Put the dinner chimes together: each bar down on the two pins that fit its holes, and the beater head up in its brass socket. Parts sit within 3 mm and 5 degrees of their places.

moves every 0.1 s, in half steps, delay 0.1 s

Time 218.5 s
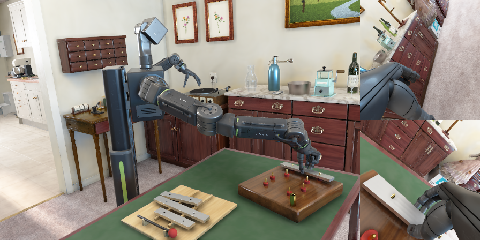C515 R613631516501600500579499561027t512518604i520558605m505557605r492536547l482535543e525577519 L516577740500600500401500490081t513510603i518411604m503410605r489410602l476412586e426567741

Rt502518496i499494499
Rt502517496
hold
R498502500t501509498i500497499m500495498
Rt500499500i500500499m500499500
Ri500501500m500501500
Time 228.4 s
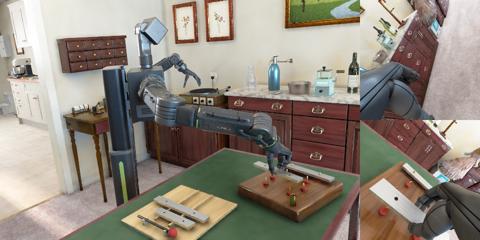C515 R579618491501600501581499559026t513521604i520559605m505560605r491536547l482535542e492561494 L516577739500600500401500490081t513510603i518411604m503410605r489410602l476412586e426567741

hold
Rt502518495
hold
Rm499493498
R496496500
R496494500t502517495
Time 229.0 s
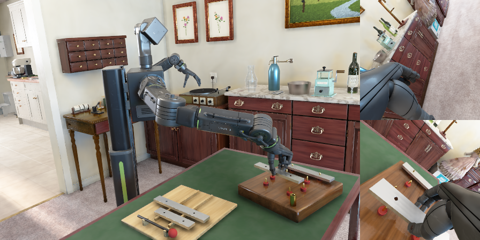C515 R579619491501600500581499559026t513521604i520559605m505560605r491536547l482535542e492561494 L516577739500600500401500490081t513510603i518411604m503410605r489410602l476412586e426567741

hold
hold
hold
R496512500500502498500t501518494m500493497
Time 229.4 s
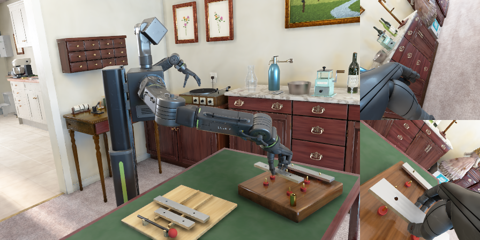C515 R579618491501600500581499559026t513520604i520559605m505560605r491536547l482535542e492561494 L516577739500600500401500490081t513510603i518411604m503410605r489410602l476412586e426567741

R496526500498502496500
R496540502496504496500t502520494m500492497
R498544502496504496500t502521493i498488497m500491497
R498538502t502522493
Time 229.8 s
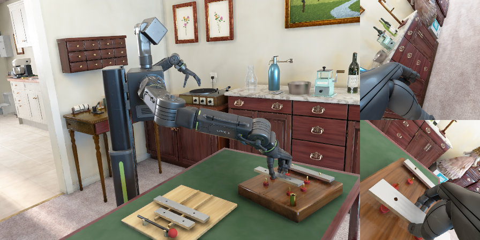C515 R579623491503600499582499558026t513520604i520559605m505560605r491536547l482535542e491561494 L516577739500600500401500490081t513510603i518411604m503410605r489410602l476412586e426567741

R498530500
R498522500i499487497
R496520502
R498518502
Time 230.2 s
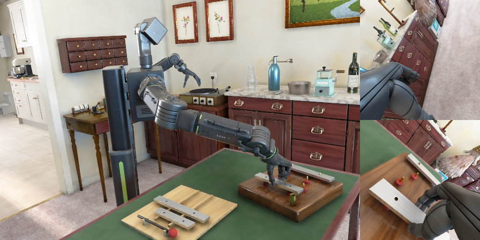C515 R579629491503600498582498557026t513521604i520559605m505560605r491536547l482535542e492563495 L516577739500600500401500490081t513510603i518411604m503410605r489410602l476412586e426567741

R498516500
R498510500t502521494i499488497
hold
Rt502519495i498489497m500492498
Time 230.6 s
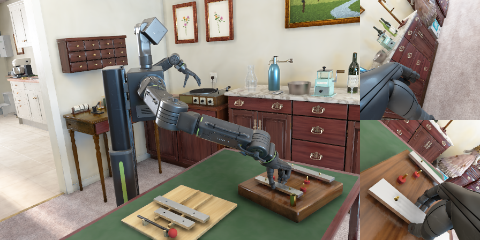C515 R579632491503600498582498557026t513520604i520559605m505560605r491536547l482535542e493564495 L516577739500600500401500490081t513510603i518411604m503410605r489410602l476412586e426567741

Rt502518495m500493498
Ri499490497
Rt502513497i499493498m499495498
R498500500t501504499i500497499m500498499
Rt500499500i500501500m500501500
Rt500499500i500501500m500501500
Rt500499500i500502500m500502500
Rt500498500i500502500m500502500
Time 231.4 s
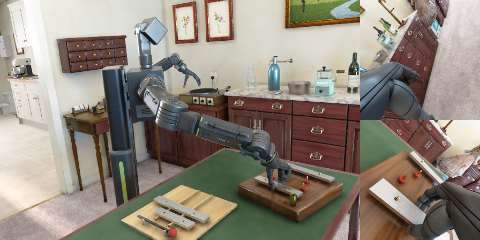C515 R579632491503600498582498557030t513518604i520561605m505561605r491536547l482535542e493564495 L516577740500600500401500490081t513510603i518411604m503410605r489410602l476412586e426567741

Rt500495500i500504500m500505500r500499501l500499501
Rm500503500r500500503
Rt500497500m500501500r500499504l500499503
hold
R498496500r500498504l501499505
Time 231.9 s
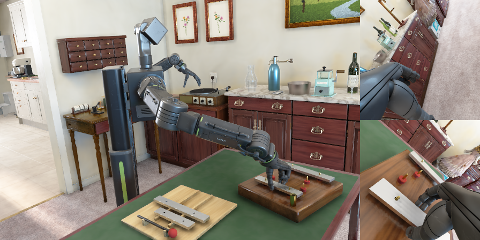C515 R579632491503600498582498557038t512514604i520565605m505565605r492535550l481534545e493564495 L516577739500600500401500490081t513510603i518411604m503410605r489410602l476412586e426567741

R498482500
R494464498r500499503l500500502
R474442496500498498500t500501500l500500502
R447434491500496500500r500500502
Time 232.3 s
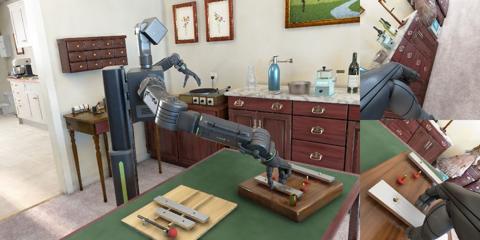C515 R579630491503600498582499557038t512513604i520565605m505565605r492534554l482533549e492563495 L516577739500600500401500490081t513510603i518411604m503410605r489410602l476412586e426567741

R411444486500494500500r500500501
R385466484500492502500
R368486481502490502500
R364498481502488504500
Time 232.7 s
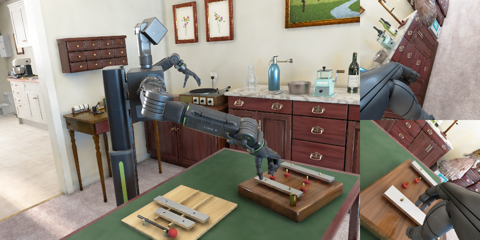C515 R564620489504600497580499560038t513514604i520565605m505565605r492534555l482533550e477550491 L516577739500600500401500490081t513510603i518411604m503410605r489410602l476412586e426567741

R362502479502488504500
R360504479502488504500e412454510
R360504479502488502500e405474512
R360504479502488502500e399496515
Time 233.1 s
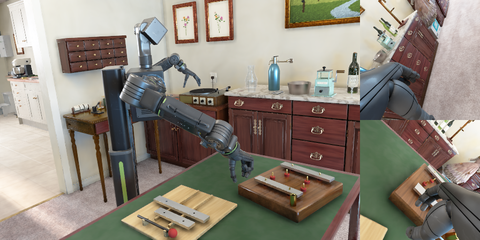C515 R541620485502600498576499565038t513514604i520565605m505565605r492534555l482533550e462541493 L516577739500600500401500490081t513510603i518411604m503410605r489410602l476412586e426567741

R360504479502488504500e399504519
R360506479502488504500e407504522
R362506479502488504500e406510528
R364510479502488504500
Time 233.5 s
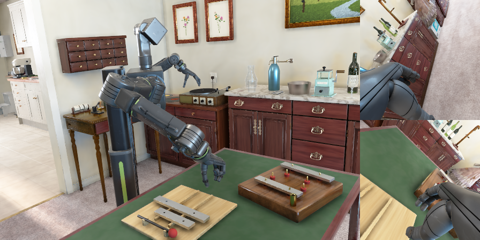C515 R517621482502600499571499570038t513514604i520565605m505565605r492534555l482533550e444541497 L515577739500600500401500490081t513510603i518411604m503410605r489410602l476412586e426567741

R375522482
R393536485502494504500
R427544491500496502500
R464544494
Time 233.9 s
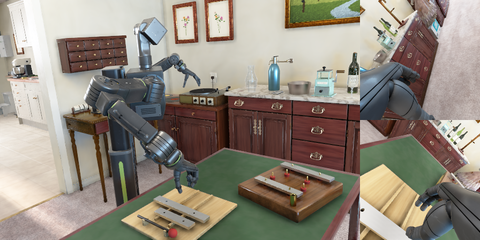C515 R496625479501600500568499574038t513514604i520565605m505565605r492534555l482533550e434544501 L515577740500600500401500490081t513510603i518411604m503410605r489410602l476412586e426567741

R488530499
hold
R500504500500500502500
hold
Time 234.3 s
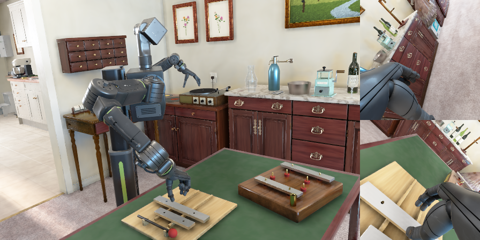C515 R494630479500600500567500574038t513514604i520565605m505565605r492534555l482533550e435546500 L515577739500600500401500490081t513510603i518411604m503410605r489410602l476412586e426567741

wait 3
R502500500
R502502500
hold
hold
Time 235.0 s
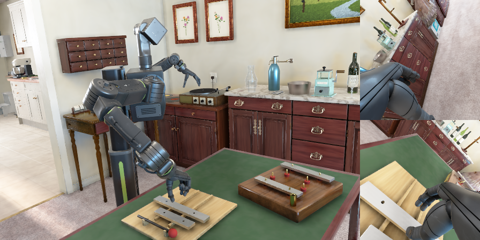C515 R494630479500600500567500574038t513514604i520565605m505565605r492534555l482533550e435546500 L515577739500600500401500490081t513510603i518411604m503410605r489410602l476412586e426567741

hold
R502514502
R502530502
R502542500
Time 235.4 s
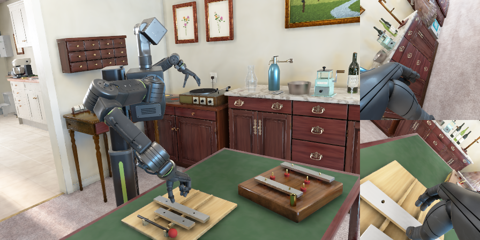C515 R494632479500600500567500574038t513514604i520565605m505565605r492534555l482533550e436547500 L515577740500600500401500490081t513510603i518411604m503410605r489410602l476412586e426567741

R502546500
R500540500
R500532500
R500520500
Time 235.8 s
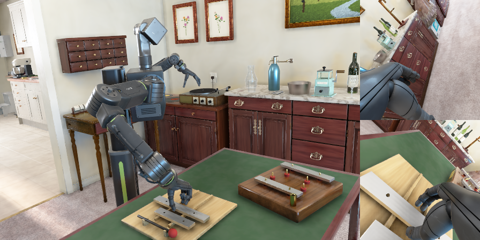C515 R494639479500600500567500574038t513514604i520565605m505565605r492534555l482533550e438551498 L515577739500600500401500490081t513510603i518411604m503410605r489410602l476412586e426567741

hold
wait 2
Rt500503500i500497500m500498500
Rt500505500i500495500m500496500
Rt500505500i500495500
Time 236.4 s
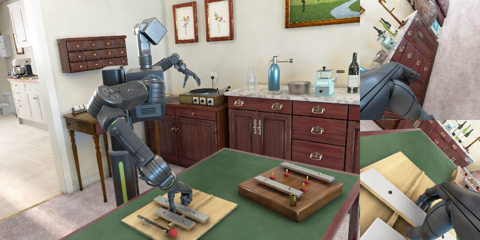C515 R494641479500600500567500574036t513515604i520564605m505564605r492534555l482533550e438552498 L515577739500600500401500490081t513510603i518411604m503410605r489410602l476412586e426567741

Rt500504500i500495500m500496500
Rt500504500i500501500m500496501
Rt500505499i499498499m500499500
Rt501513496i499493498m500496498r500500498l500500498
Rt502521493i499489497m499491496l501500498
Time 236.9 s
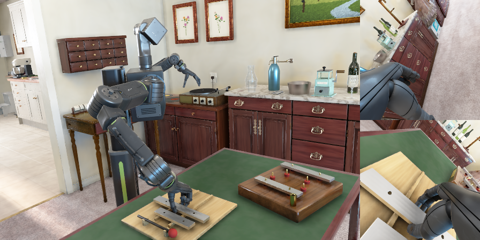C515 R494641479500600500567500574027t513520604i520560605m505560605r492534554l482533549e438552498 L515577739500600500401500490081t513510603i518411604m503410605r489410602l476412586e426567741

R500496500t502521494r500500497
R500482502i499488498m500490497l501500498
R500464502r500500498
R500434502r500500498l500500498
R504412502r500500498l500500498e483452513
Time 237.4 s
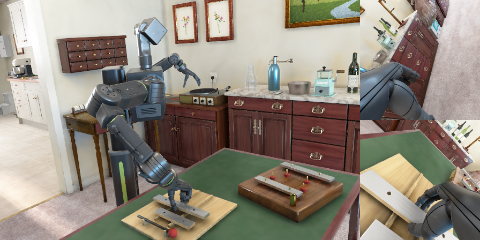C515 R494636479500600500567500574026t513521604i520559606m506559605r492533552l483533546e436549499 L515577739500600500401500490081t513510603i518411604m503410605r489410602l476412586e426567741

R526398506500504500500
R557402514500506500500t502519494i498490497m499491497r500500498l500500498
R590424520500508500500r500501498
R612452525502508500500l500501499
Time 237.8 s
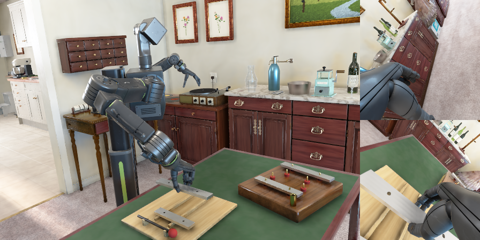C515 R502619480500600499569501572026t513521604i520559605m505559605r492534549l482533544e436541500 L515577740500600500401500490081t513510603i518411604m503410605r489410602l476412586e426567741

R624476528502508500500r500501499l500501499
R628488530502508498500t502520494r500501499
R630494529500508498500i499489497m500490496l500501499
R630496529500508498500t502521493
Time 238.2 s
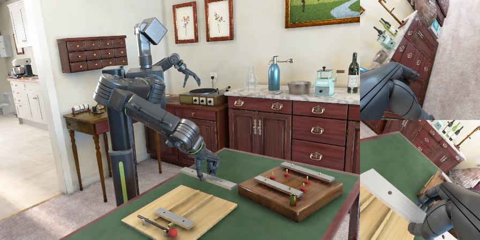C515 R523616485499600500572500569026t513521604i519559605m505559605r492535548l482534543e448542495 L516577739500600500401500490081t513510603i518411604m503410605r489410602l476412586e426567741

R630498529500508498500r499501499
R630498531500508498500
R630498529498508498500
R628498530498508498500
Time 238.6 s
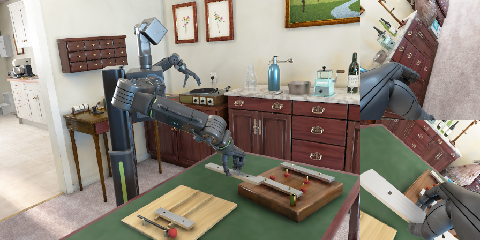C515 R546616490499600501575500566026t513521604i519559605m506559605r491536547l482535543e464547492 L516577739500600500401500490081t513510603i518411604m503410605r489410602l476412586e426567741

R628496530500508498500
R628496530500508498500
R630496529500508500500
R628498530498508498500t502520494m499491497
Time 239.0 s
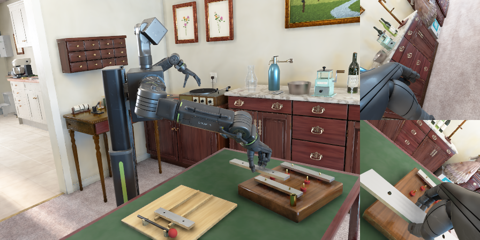C515 R568616494499600501578500562026t513521604i519559605m506559605r491536547l482535543e482555492 L516577739500600500401500490081t513510603i518411604m503410605r489410602l476412586e426567741

R620502528498508498500
R608504525
R579510519
R551514511t501519494i500490497
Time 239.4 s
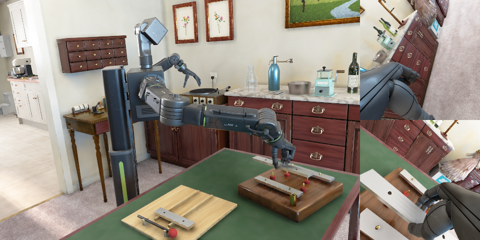C515 R588617499499600501580500560026t513521604i519559605m505559605r491536547l482535543e499562497 L516577739500600500401500490081t513510603i518411604m503410605r489410602l476412586e426567741

R522512505
hold
hold
hold
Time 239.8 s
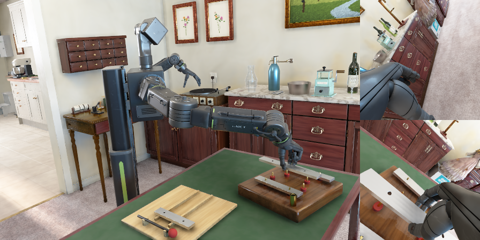C515 R591619499500600500580500560026t512520604i520559605m505559605r491536547l482535543e502564499 L516577739500600500401500490081t513510603i518411604m503410605r489410602l476412586e426567741

hold
hold
Rt502520494
R496496500
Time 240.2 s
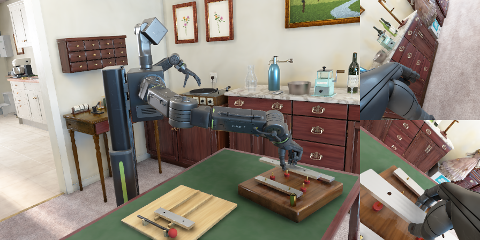C515 R591619499500600500580500560026t512520604i521559605m505559605r491536547l482535543e502564499 L516577739500600500401500490081t513510603i518411604m503410605r489410602l476412586e426567741

hold
hold
hold
R498512500500502500500
R498526502500504502500
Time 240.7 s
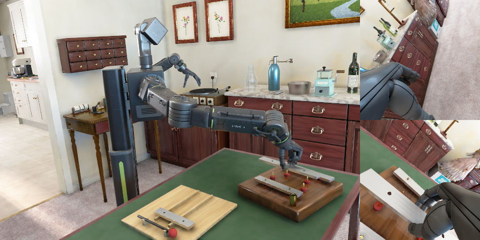C515 R590619499500600500580500560026t512520604i521559605m505559605r491536547l482535543e502564498 L516577739500600500401500490081t513510603i518411604m503410605r489410602l476412586e426567741

R496540502502504502500
R498544500502504502500
R496538498500504500500
R498528500
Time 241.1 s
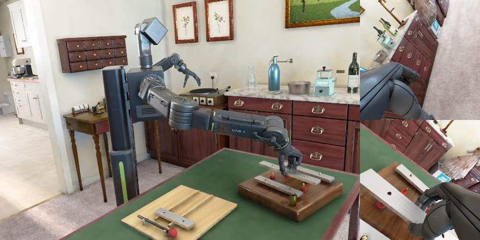C515 R590625499499600501582500558026t512520604i521559605m505559605r491536547l482535543e503566499 L516577739500600500401500490081t513510603i518411604m503410605r489410602l476412586e426567741

R498522502
R498518502t503520494i498490498
R498518500
R498518500
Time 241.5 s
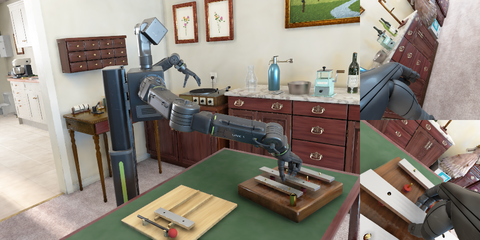C515 R590630499499600501582500557026t512521604i520559605m505559605r491536547l482535543e503567500 L516577739500600500401500490081t513510603i518411604m503410605r489410602l476412586e426567741

hold
R498504500
hold
Rt503519495
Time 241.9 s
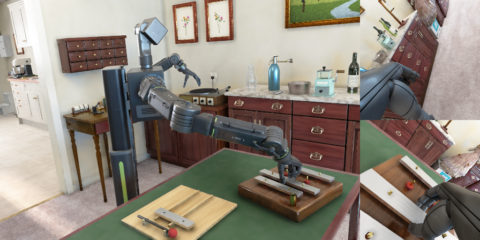C515 R590632499499600501582500557026t512521604i520559605m505559605r491536547l482535543e504569500 L516577740500600500401500490081t513510603i518411604m503410605r489410602l476412586e426567741

hold
R498500500t502514497i499493499m500493498
Rt501505499i500498499m500498499
Rt500500499i500501500m500501500
Rt500499500i500501500m500501500
Rt500499500i500502500m500502500
R498500500t500498500i500502500m500502500
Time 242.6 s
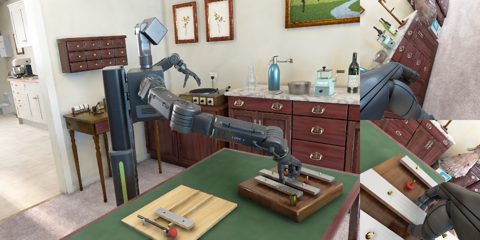C515 R590632499499600500582500557030t512518604i520561605m505561605r491536547l482535543e504569500 L516577740500600500401500490081t513510603i518411604m503410605r489410602l476412586e426567741

Rt500495500i500504500m500504500r500500501l500500501
Ri500503500m500503500r500498503
Rt501497500m500501500r500499505l500498504
Rr500499503l500499503
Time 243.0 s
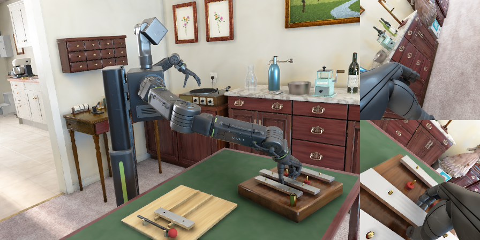C515 R590632499499600500582500557038t512514604i520564605m505565605r491534550l481534545e504569500 L516577739500600500401500490081t513510603i518411604m503410605r489410602l476412586e426567741

R498496500l501499504
R498482500r500500502l501499503
R494464498
R478444493
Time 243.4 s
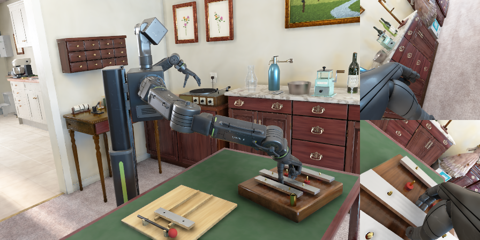C515 R590631499499600501582500557038t513514604i520565605m505564605r491534553l482533548e504568500 L516577739500600500401500490081t513510603i518411604m503410605r489410602l476412586e426567741

R453432483500498500500r500500502l500500501
R420444473500494500500
R393464463500492500500
R377486458502490500500r500500501
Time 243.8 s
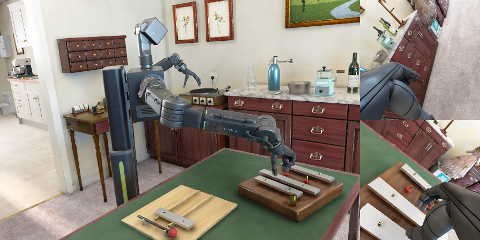C515 R579621496499600500581500559038t513514604i520565605m505564605r491534555l482533550e492561494 L516577740500600500401500490081t513510603i518411604m503410605r489410602l476412586e426567741

R373496456502490500500
R371502454502490502500
R371502454500490502500e411450492
R369502455500490502500
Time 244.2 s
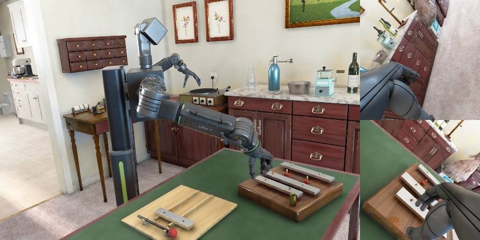C515 R558621488500600500577500563038t513514604i520565605m505564605r491534555l482533550e476551491 L516577739500600500401500490081t513510603i518411604m503410605r489410602l476412586e426567741

R369502457500490500500
R369504457502490500500
R371504454500490500500
R371502454500490500500
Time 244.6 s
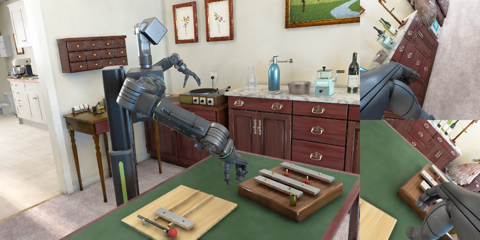C515 R536621481500600500574500568038t513514604i520565605m505564605r491534555l482533550e462544492 L516577739500600500401500490081t513510603i518411604m503410605r489410602l476412586e426567741

R371502454500490500500e421502513
R371504454500490502500e421514515
R371506454500490502500
R371506454500490502500
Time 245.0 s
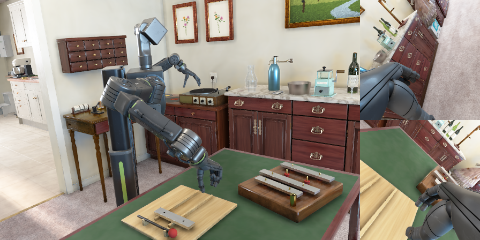C515 R516621474500600500570500571038t513514604i520565605m505564605r491534555l482533550e451544494 L515577739500600500401500490081t513510603i518411604m503410605r489410602l476412586e426567741

R373508456500490502500
R385518459
R402530466
R434540478500498500500
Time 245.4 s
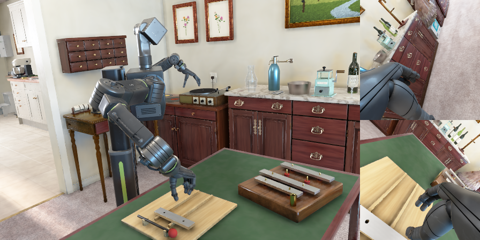C515 R495624467500600500567500575038t513514604i520565605m505564605r491534555l482533550e441546497 L515577739500600500401500490081t513510603i518411604m503410605r489410602l476412586e426567741

R465540488
R488528495
R498514498
hold
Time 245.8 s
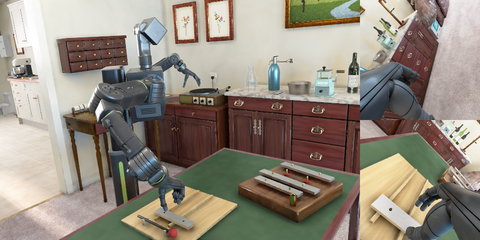C515 R489630465501600500566499575038t513514604i520565605m505564605r491534555l482533550e440550498 L515577739500600500401500490081t513510603i518411604m503410605r489410602l476412586e426567741

hold
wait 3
R502500502
hold
hold
